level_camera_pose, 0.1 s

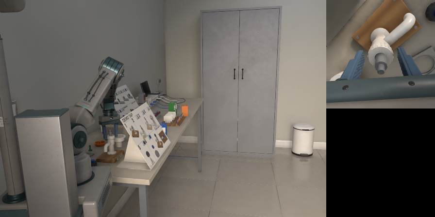R -315 530 1678, 0 100 0, -80 -1 -60, 58. Base. Camera 654, -1 22 97, 100 4 0
R421633670500600500420499440058 B500500500

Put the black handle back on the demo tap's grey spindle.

R421630670
